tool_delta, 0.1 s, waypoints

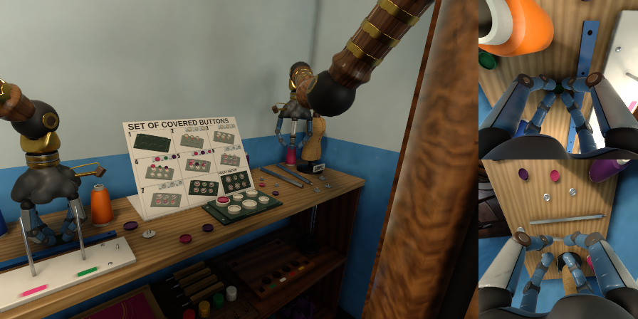R 233 232 1024, 0 100 0, 23 0 97, 36, tips 0 -28 179, 28 0 179, 0 28 179, -28 0 179. L -430 374 537, 0 100 0, 99 0 -11, 25, tips 0 24 176, 20 0 175, 0 -20 175, -21 0 175. Base. Camera 392, 1 29 96, 100 -4 0

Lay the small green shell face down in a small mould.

R501500500500500500501t500500500i500500500m500500500r500500500 L501499501500500500501t500504503i508500504m500492504r492500504 B500500500
